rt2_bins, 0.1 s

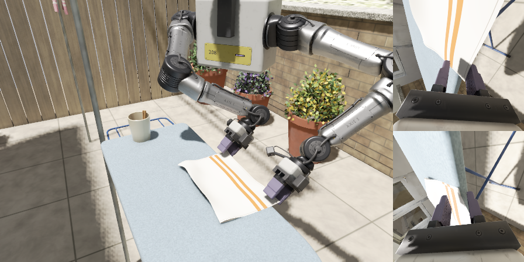R 345 131 898, 63 -39 -67, -57 36 -74, 34. L 485 355 897, 63 -39 -67, -56 36 -74, 34. Base. Camera 1119 500 1444, -74 -47 -48, -53 85 -2

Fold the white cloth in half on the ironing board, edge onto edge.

0 127 128 131 128 128 128 164 128 128 132 128 128 128 163 128 128 128
